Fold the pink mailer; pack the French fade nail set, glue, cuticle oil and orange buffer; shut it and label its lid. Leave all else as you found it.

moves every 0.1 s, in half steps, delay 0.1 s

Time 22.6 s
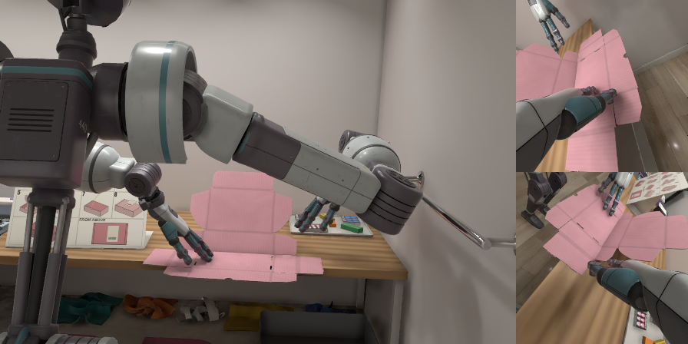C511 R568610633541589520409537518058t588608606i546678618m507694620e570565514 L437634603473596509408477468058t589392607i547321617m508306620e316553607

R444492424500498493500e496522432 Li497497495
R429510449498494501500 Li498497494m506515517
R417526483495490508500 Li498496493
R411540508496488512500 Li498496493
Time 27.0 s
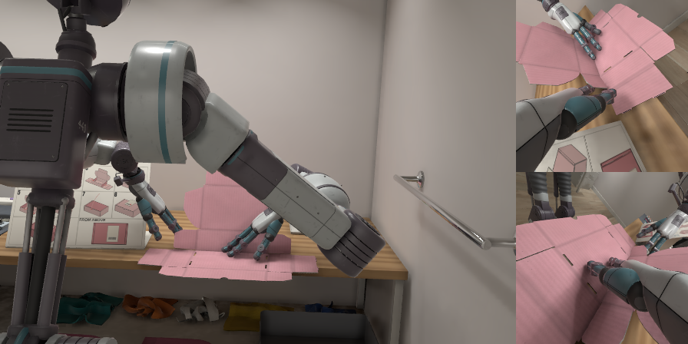C511 R514636632512597523402515487061t589608607i546682613m506696618e554591520 L413626640469593519405472485057t589392607i546319615m508309624e300537604

L506512456493516474500i502500500
Rm499500499 L509502443497508483500
Rt500499501i502493509m500499503 L512494432499502494500
Ri502492511m500498505 L522486433500496504500
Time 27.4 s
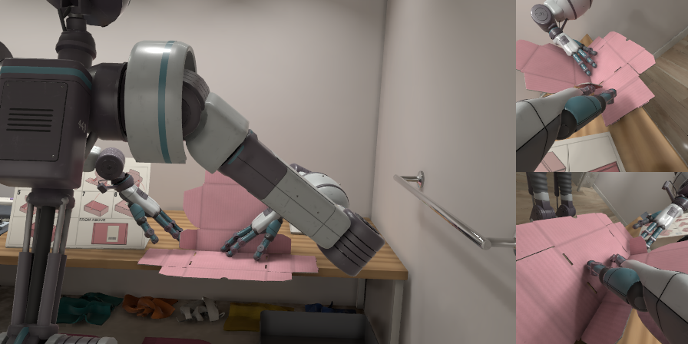C511 R514637632514596523402517487063t590608607i548683609m506698612e554591520 L415628630485597519401486493057t589392607i547320616m508309624e290542597

Ri502491512m500496507 L532482441501490509500i502499498e530500519
Rt499500500i502491512m500496507 L544480452501486513500
Ri502491512m501495507 L550480463502482518500i500500499m500496494
Ri501490513m501495508 L558486469502480515500i499499499m501495493
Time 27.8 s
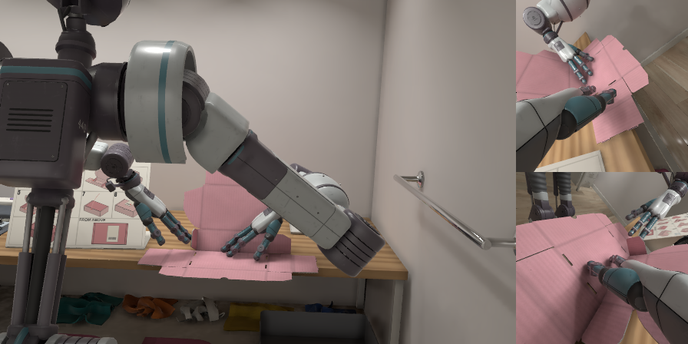C511 R514636632513596523402516487063t589607607i548683611m507698615e554591520 L421623618477596518403479485057t589392607i548320616m507309625e295543600

Rm501494508 L566492478502480511500m501494491
Ri501490513m500494508 L566506497500482504500m501494491e581516533
Ri501490513m501494508 L558518511499486503500m501494491
Ri500489513m501494508 L536516513500492500500m501495491
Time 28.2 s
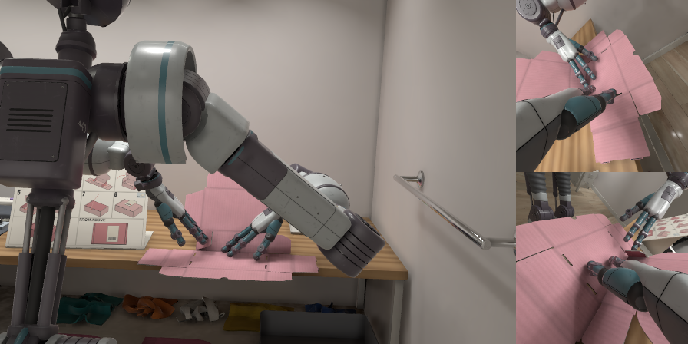C511 R513636632512597523402516487061t589608607i548682613m507696618e553591520 L433622615468594515408474471058t589392607i547319615m508307622e312546608

L513508506500498500500
Rm501494508 Lm500497494
hold
Ri500489512 Lm499497494
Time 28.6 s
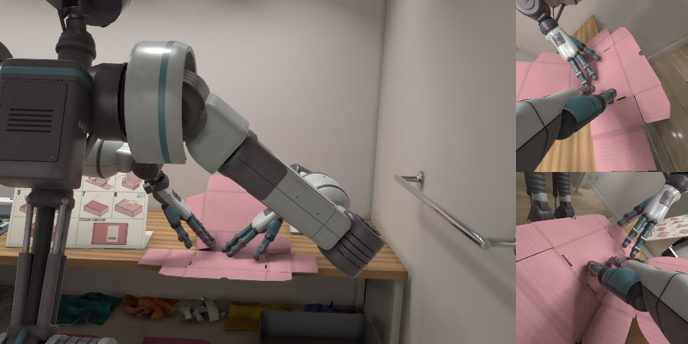C511 R513636632512597523402515487060t589608607i548681614m507695620e554591520 L436624615468594514409473469059t589392607i547319615m509305619e317547610

Rm502494507 L502502503m499497494
L503504505m499497493
Ri499489513 L501504506m499496492
Lm499496491
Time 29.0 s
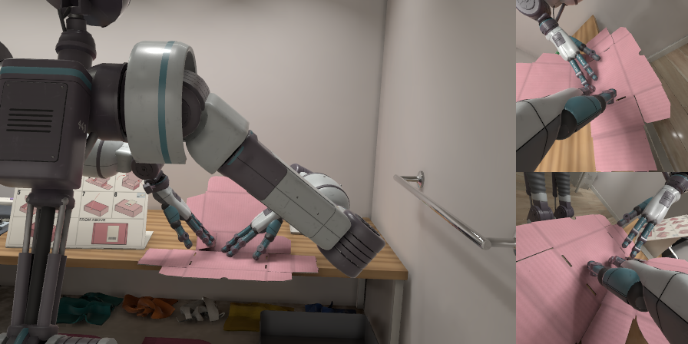C511 R513636632512597523402515487060t589608607i548681614m507694620e553591520 L436624616468594514409473470060t589392607i547319615m508305619e317547610

Lm499496491
Rm502494508 Lm499496491
Lm500496491
Rm503494508 L497496483499502498500m500496492
L487484452500506496500m500497492
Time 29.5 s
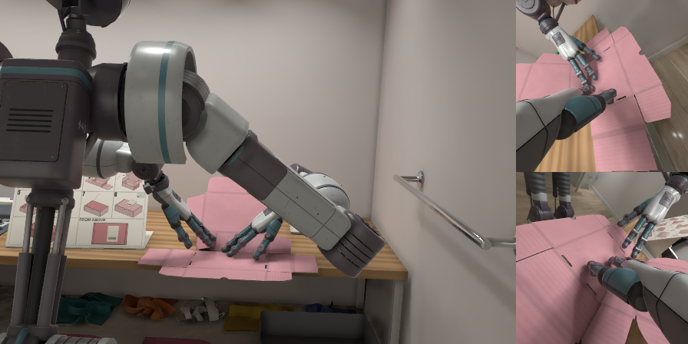C511 R513636632512597523402515487060t589608607i548681614m507694620e554591520 L436624616468594514408473470061t589392607i547319615m507302614e317547610

Ri498489513 L475478424500508493500m500498496e456500482
L461482409499504487500m500503504e439508469
L453502407498500482500m500504506e421528455
L448530410498496478500e409554436
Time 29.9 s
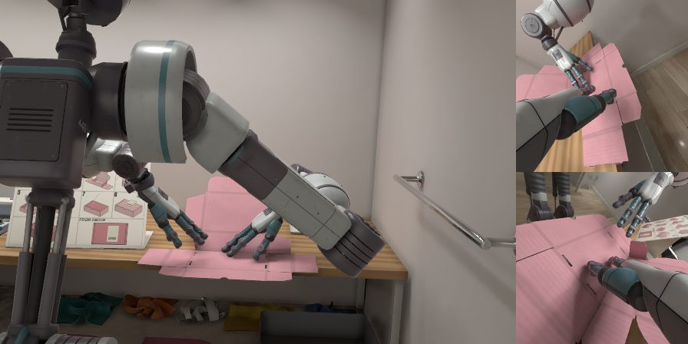C511 R513636632511597523402515487060t589608607i547681614m507694620e553591519 L430620599476596516406481473059t589392607i547319615m507305619e308548606

Ri498489514 L447546413498492478500e406566419
L448552415497492476500m500499498e405566406
L465552411498492478500e425572408
Rm503494507 L492554406499488479500e461590416
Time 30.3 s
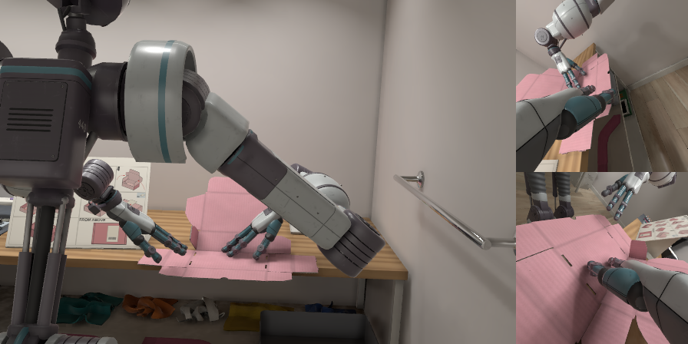C511 R513636632511597523402515487060t589608607i547680615m507694621e553591519 L420629580493599514405497468058t589392607i547319615m507309624e288560589

L518552407502486480500e492602425
L531554409501486483500e509606427
Ri498490511 L538556413501486483500e519606423
Rm504495506 L543560420503486482500e524600420
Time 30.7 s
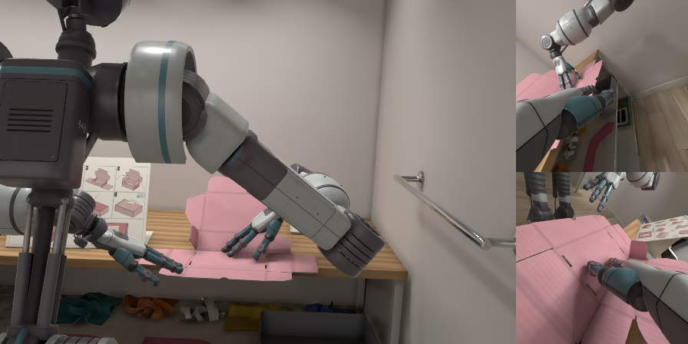C511 R513636632511597523402514487059t589608607i547680616m507693621e553591520 L424639560505599514410511459057t589392607i547319615m507310626e284581573

L550570444503488482500e528588427
L557584479504490484500e534572444
L569576514503492486500e547556474
L581554540501496490500e561542505
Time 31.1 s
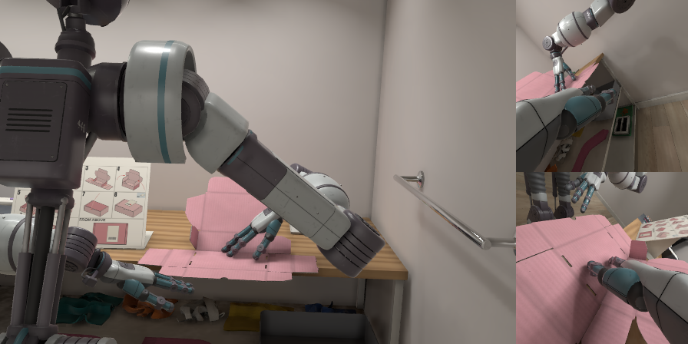C511 R513636632512597523402515487059t589608607i547680615m508694621e553591519 L435654551516597517416523451057t589392607i547319615m507310626e290599558

L580526554e566526528
Ri498490512 L571506555501500497500e563514539
L551496541e546504533
L525496522
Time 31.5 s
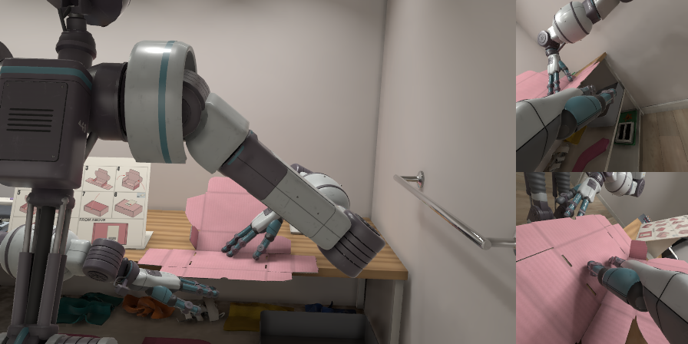C511 R513636632511597523402515487060t589608607i547681614m508694620e553591519 L451658560519597518417526450057t589392607i547319615m507310626e304606562

hold
hold
hold
hold
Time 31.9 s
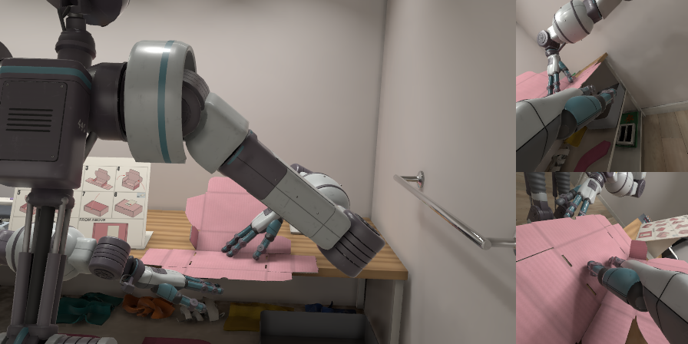C511 R513636632512597523402515487060t589608607i547681614m508694620e553591519 L453658562520596518417526450057t589392607i547319615m507310626e307606564

hold
Ri497489513
L500502500
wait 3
Rm504494507 L498470501499500503500
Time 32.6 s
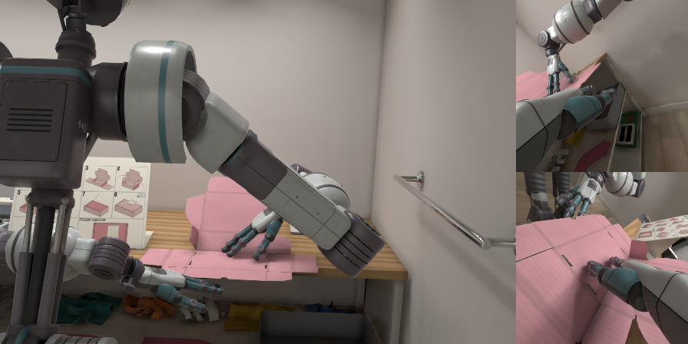C511 R513636632511597523402515487060t589608607i547681614m508694620e553591519 L453658562520596518417526450057t589392607i547319615m507310626e306606564

L497440502499502505500e506478534
L495426510497508514500m500495493e514460562
L489428521496514521500m500493491e521444581
L490428537496514521500m500492489e520432586
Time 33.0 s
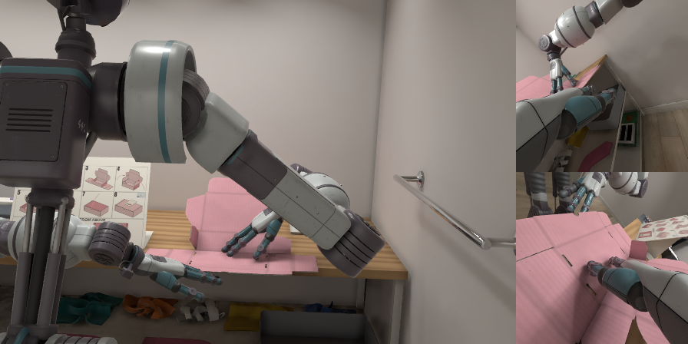C511 R513636632511597523402515487060t589608607i547681614m508694621e553591519 L451648562515597517415522452056t589392607i547319615m508311627e308602570

L491432550497514518500m499493489e519424585
Rm503496506 L495438564498512520500e520420582
L497446572496510521500m497494490e525418576
Ri499488513m503496505 L499462583496508521500m495493488e521420565
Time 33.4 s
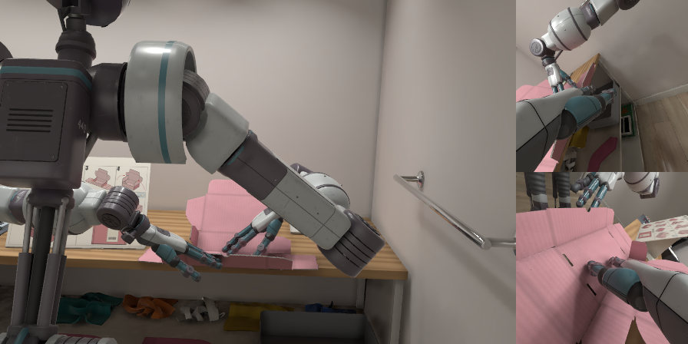C511 R513636632511597523402514487059t589608607i546681615m508693622e553591520 L448635570502599515408508462058t589392607i547319615m511308624e312587588

L499482587497506518500m493492487e516434549
Rm504497504 L501508582499500510500m493492487e506462525
Ri501490511 L502528564499496503500m492494488
Ri502490511m505497504 L502526541m491494489
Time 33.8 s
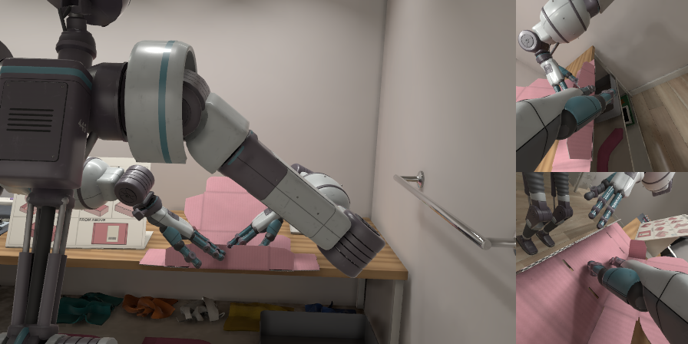C511 R513636632511597523402514488058t589608607i545679616m507693622e553591519 L447631585490599514405495469059t589392607i547319615m514305620e315573598

Ri502491511 Lm490499495
Rm505497503 Lm489501500
Ri502491510 Lm489503504
Ri503491510 L498500504m490503506
